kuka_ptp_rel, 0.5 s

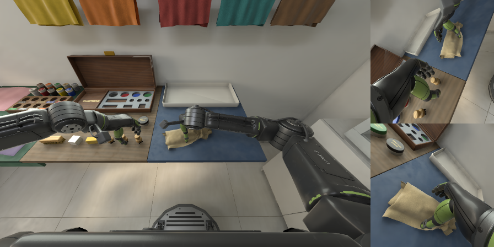R joints 70 22 -83 107 37 -84 73, 476 6 837, 0 0 -100, 98 20 0, 90, tips 15 -6 124, 21 99 125, 4 99 125, -13 100 122, -27 96 106. L joints 110 76 -116 132 73 -48 28, 394 224 904, 0 1 -100, -82 58 0, 45, tips 15 -17 125, 21 -77 125, 4 -77 126, -13 -78 122, -27 -80 109. Torso joints 358. Base. Head 0 49. Camera 100 2 1324, 66 0 -75, 0 -100 0

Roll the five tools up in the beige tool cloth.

R: PTP_REL {A1 -0.80, A2 -0.02, A3 -1.69, A4 -1.03, A5 -1.38, A6 1.87, A7 0.74}
L: PTP_REL {A1 -0.07, A2 -0.01, A3 -0.04, A4 0.00, A5 -0.12, A6 0.07, A7 0.05}
L: GRIP(45.3)
